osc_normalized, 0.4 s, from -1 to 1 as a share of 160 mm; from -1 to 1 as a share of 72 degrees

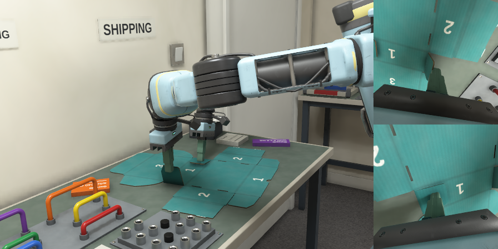R 586 -74 821, 1 26 -97, 0 97 26, 0. L 589 152 869, 1 -8 -100, 0 100 -8, 0. Base. Camera 104 1054 1265, 41 -87 -26, -91 -42 -4

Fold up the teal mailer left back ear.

[0.000, 0.000, 0.000, 0.000, 0.000, 0.000, 1.00, -0.003, -0.288, -0.059, -0.172, 0.002, 0.000, 0.99, 0.000, 0.000, 0.000]
